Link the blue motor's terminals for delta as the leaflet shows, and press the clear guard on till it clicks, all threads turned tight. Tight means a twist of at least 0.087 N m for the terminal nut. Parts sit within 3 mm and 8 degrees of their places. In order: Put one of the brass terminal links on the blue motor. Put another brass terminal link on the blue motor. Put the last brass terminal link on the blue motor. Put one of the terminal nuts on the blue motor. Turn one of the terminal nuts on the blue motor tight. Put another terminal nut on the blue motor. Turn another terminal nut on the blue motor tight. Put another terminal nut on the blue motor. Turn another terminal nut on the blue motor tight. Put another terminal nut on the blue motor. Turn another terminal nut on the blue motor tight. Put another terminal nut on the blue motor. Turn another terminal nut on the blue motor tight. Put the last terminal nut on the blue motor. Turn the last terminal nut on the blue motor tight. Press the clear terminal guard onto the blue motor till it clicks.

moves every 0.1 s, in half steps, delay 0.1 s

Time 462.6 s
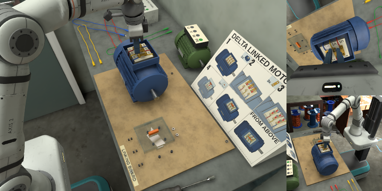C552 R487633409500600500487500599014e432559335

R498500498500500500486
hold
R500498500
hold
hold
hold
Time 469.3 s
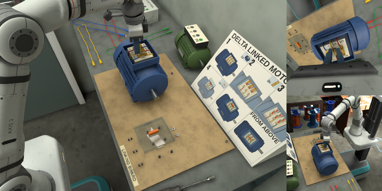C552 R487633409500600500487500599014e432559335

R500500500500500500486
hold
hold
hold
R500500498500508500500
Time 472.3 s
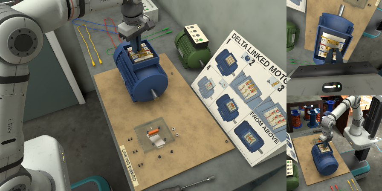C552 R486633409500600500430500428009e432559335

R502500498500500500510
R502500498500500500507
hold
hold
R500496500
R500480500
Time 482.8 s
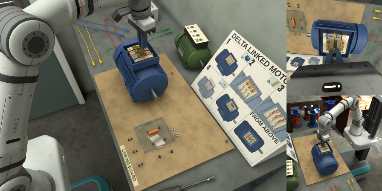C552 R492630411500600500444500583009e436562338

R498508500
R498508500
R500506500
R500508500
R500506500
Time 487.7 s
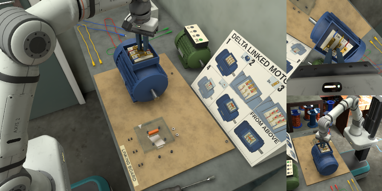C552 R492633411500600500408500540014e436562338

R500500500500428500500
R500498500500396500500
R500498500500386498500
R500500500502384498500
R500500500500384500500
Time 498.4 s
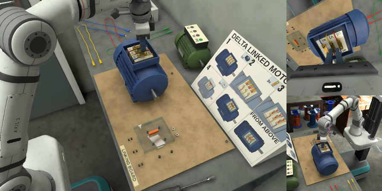C552 R492633412500600500489500599009e436562339

R500498498500578500500
R500498498500606500500
R500498498500612500500
R500498498500614502500
R500498498500616502500
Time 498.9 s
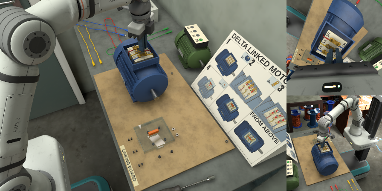C552 R492633412500600500556500583009e436562338

R500500498500616502500
R500500498500614500500
R500500500500614500500
R500500500500614502500
R500500500500616502500
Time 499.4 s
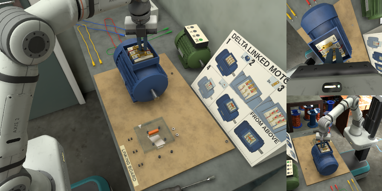C552 R492633412501600500599499488009e436562338

R502500500500616502500
R502500498500614502500
R502500498500614502500
R502500498500616500500
R502500498500616500500
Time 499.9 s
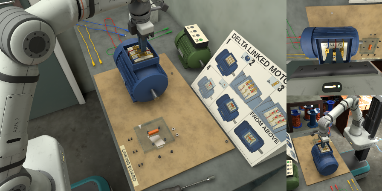C552 R492633412500600500536500407009e436562338

R502500498500614500500
R502500498500614502500
R502500498500616502500
R502500498500616500500
R502500496498614500500
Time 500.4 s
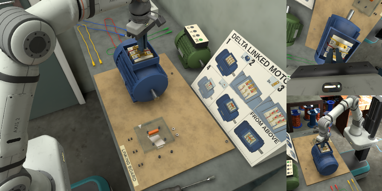C552 R492633412500600500433500426009e436562339

R502500496498614502500
R502500496500616502500
R500500496500614500500
R500500496498584500500
R500500496498538500500
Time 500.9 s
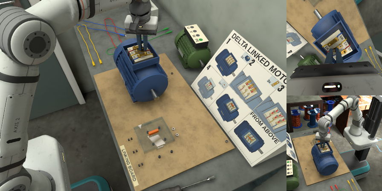C552 R492633412500600501405500532009e436562338

hold
hold
R500498498500500500500
hold
hold
hold
R500500500500500500500
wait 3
R500500500500500500510
R500500500500500500505
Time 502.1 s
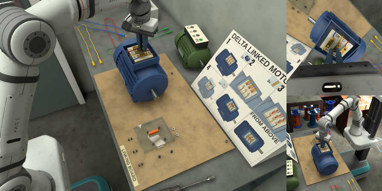C552 R492633412500600501409500541009e436562338

hold
hold
R500498498500498500500
R500498498498464500500
R500500498498418500500
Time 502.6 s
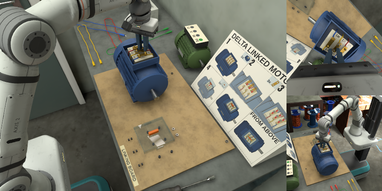C552 R492633412500600500409500541014e436562338

R500500498500392500500
R500500498500386500500
R498498500500384498500
R498500500500384498500
R500498500500386500500
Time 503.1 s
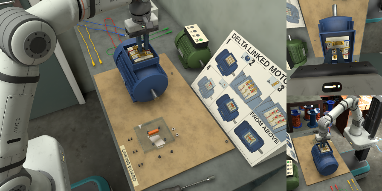C552 R492633412500600500420500440014e436562338

R502498500500386500500
R500500500500384500500
R498500498500384500500
R500500500500386500500
R500500500500386498500
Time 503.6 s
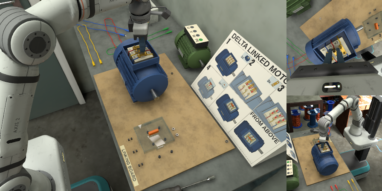C552 R492633411500600500516500401014e436562338

R500500500500386498500
R500498500500384500500
R500498500500384500500
R500500500500386498500
R498498500500386498500
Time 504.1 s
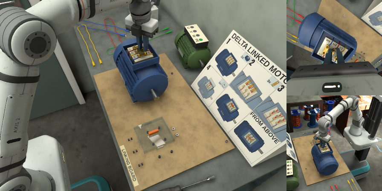C552 R493633411500600500595500469014e436562338

R500498500500384498500
R500500500500384500500
R500500498500386500500
R500500500500386498500
R500498500500386498500
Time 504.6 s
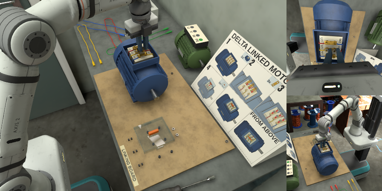C552 R492633411500600500579500561014e436562338

R498498500500386500500
R500500500500386500500
R500500500500420498500
R500500500500466500500
hold
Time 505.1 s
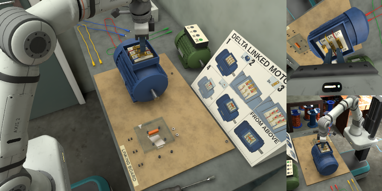C552 R492633412500600500490500600014e436562339

hold
R500500498500500500486
hold
R500498500
hold
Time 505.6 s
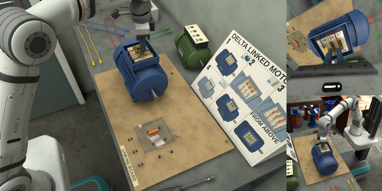C552 R492633412499600500489500599010e436562339

R500498498500502498500
R500498498500536500500
R500498498500582500500
R500498498500608500500
R500498498500614500500
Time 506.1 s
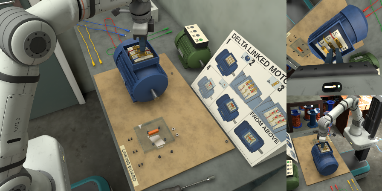C552 R492633412500600500519500598009e436562338

R500498498500614502500
R500498498500616502500
R500498498500616500500
R500498498500614500500
R500500498500614502500
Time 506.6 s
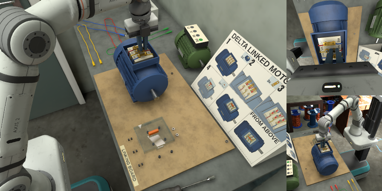C552 R492633412500600500596500529009e436562338

R500500498500616502500
R500500498500616502500
R500500498498614502500
R502500498498614502500
R502500498500614500500
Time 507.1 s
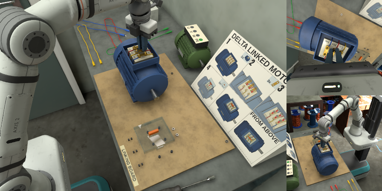C552 R492633412500600500570500429009e436562338

R502500498500616500500
R502500498500616502500
R502500498500614502500
R502500498500614500500
R502500498500616500500
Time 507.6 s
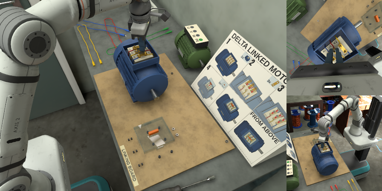C552 R492633412500600500469500405009e436562338

R502500498500616500500
R500500498498614502500
R500500498500614502500
R500500498500616500500
R500500498500614500500
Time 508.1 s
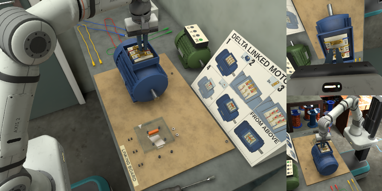C552 R492633412500600500401500483009e436562338

R500500498498580502500
R500500498498534502500
hold
R500500498500500500500
hold
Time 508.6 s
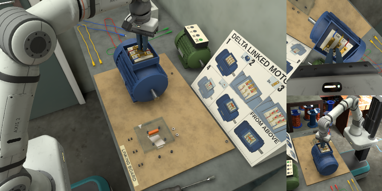C552 R492633412500600500409500541009e436562339

R500500498500500500510
R500500498500500500505
hold
hold
hold
hold
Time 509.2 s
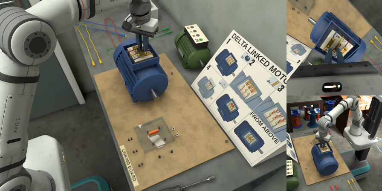C552 R492633411500600500409500541014e436562338

R500498500500498500500
R500498500500464500500
R500500500500418498500
R500500500500392498500
R500500500500386500500
R500500500500386500500
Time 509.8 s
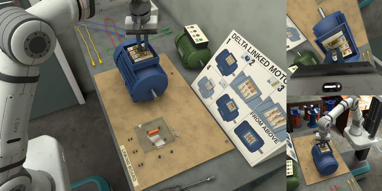C552 R492633412500600500402500480014e436562339

R500500498500386500500
R498498498500384498500
R500498500500384498500
R500498500500386500500
R500500500500386500500
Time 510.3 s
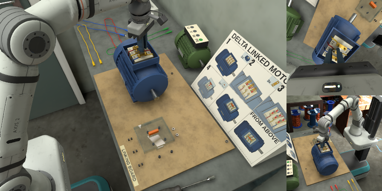C552 R492633411500600500472500404014e436562338

R500500500500384500500
R500500500500384498500
R500500500500386498500
R498498500500386500500
R500498500500386500500
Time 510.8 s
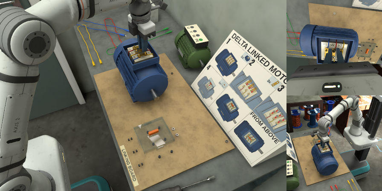C552 R492633411500600500572500431014e436562338

R500500500500384498500
R500500500500384498500
R500498500500386498500
R500500500500386500500
R500500498500384500500
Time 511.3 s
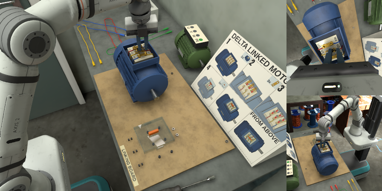C552 R493633412500600500595500532014e436562338

R500498500500384498500
R500498500500386498500
R498500500500386498500
R500500500500386500500
R500498500500420500500
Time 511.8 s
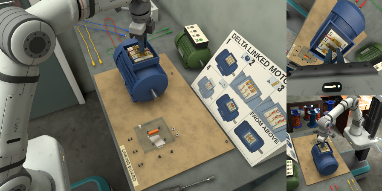C552 R492633411500600500515500599014e436562338

R500500500500466500500
hold
hold
R500500500500502500486
hold
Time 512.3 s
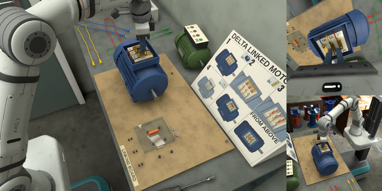C552 R492633412500600500489500599014e436562339

hold
R500498498
hold
R500498498500532500500
R500498498500576500500
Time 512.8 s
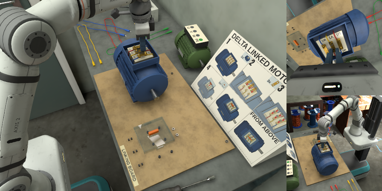C552 R492633412500600500490500599009e436562339

R500498498500600500500
R500500498500606500500
R500500498500608502500
R500500498500608502500
R500500498500606502500
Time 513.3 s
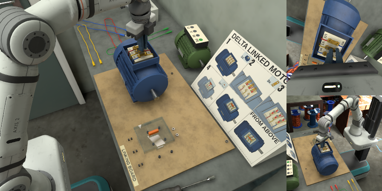C552 R492633412500600501570500571009e436562338

R500500498498606502500
R500500498498606502500
R500500498500606500500
R500500498500608500500
R500500498500608502500
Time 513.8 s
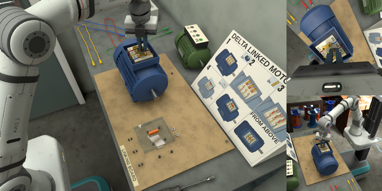C552 R492633412500600500598500479009e436562338

R500500498500606502500
R502500498500606502500
R502500498498608502500
R502500498498608502500
R502500498500606500500
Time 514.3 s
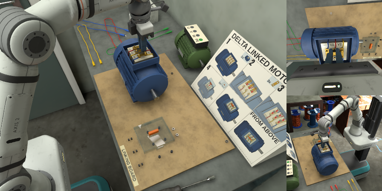C552 R492633412500600500533500406009e436562338

R502500498500606500500
R502500498500594500500
R502500498500576500500
R502500498500560500500
R502500498500546500500
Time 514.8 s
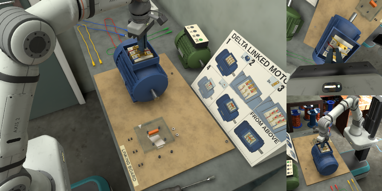C552 R492633412500600500442500419009e436562339

R502500498500528500500
hold
hold
R502500498500500500510
R502500498500500500507
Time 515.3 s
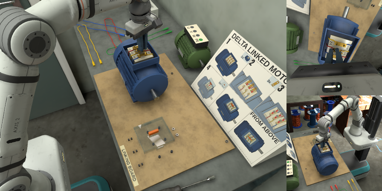C552 R492633412500600500429500430009e436562338

hold
R500500498
R498498500
R498486500
R500468500
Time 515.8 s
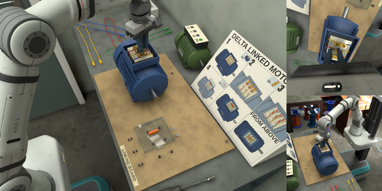C552 R492633411500600500429500430016e436562338

R506454494
R513446487500498500500
R532464472500496500500
R553492452498494500500
R566520439498490500500
